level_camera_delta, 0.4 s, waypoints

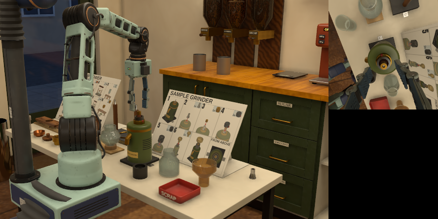R -104 405 1593, 0 100 0, 69 0 72, 58. Base. Camera 656, 0 26 97, 100 0 0

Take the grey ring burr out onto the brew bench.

R501537502500500500500 B500500500
